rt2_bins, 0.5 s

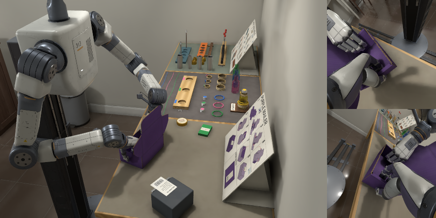R 287 -54 859, 3 3 -100, 33 94 4, 32, tips 15 27 123, 21 73 125, 4 74 125, -12 71 122, -28 73 109. L 343 107 853, 10 29 -95, 41 86 30, 4, tips 16 -37 123, 20 -57 123, 4 -56 122, -12 -54 120, -27 -60 109. Base. Camera 674 -1061 1765, -19 83 -53, 98 20 -3

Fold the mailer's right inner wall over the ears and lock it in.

0 127 122 121 135 129 128 190 128 130 128 128 126 128 128 126 128 128 128 128 128 127 128 128 128 128 128 128 128 255 128 128 128 128 128 128 128 128 128 128 128 128 128 128 128 128 128 128
